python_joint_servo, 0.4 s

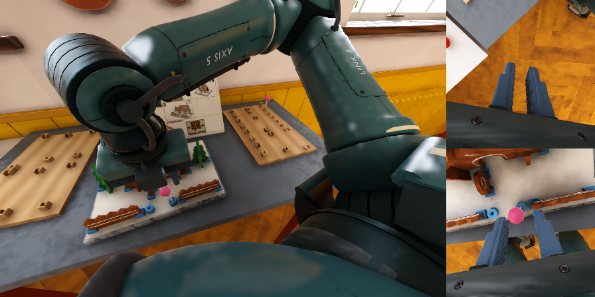R joints 120 22 -92 127 -74 86 115, 308 -38 114, 23 -4 -97, -20 -98 -1, 32. L joints 167 61 -134 93 123 -115 136, 348 391 291, 0 1 -100, -94 -35 0, 15. Torso joints 250. Base. Head -32 43. Camera 99 -44 364, 62 -39 -68, -53 -85 0
right.servo_j([2.100, 0.378, -1.606, 2.212, -1.298, 1.505, 2.012])
right.gripper.move(0.032)
left.servo_j([2.910, 1.060, -2.337, 1.627, 2.150, -2.013, 2.379])
left.gripper.move(0.015)
torso.move(0.250)
base.move(0.000, 0.000, 0.000)
head.move(-0.563, 0.746)

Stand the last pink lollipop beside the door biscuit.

right.servo_j([2.108, 0.608, -1.609, 2.199, -1.287, 1.594, 1.849])
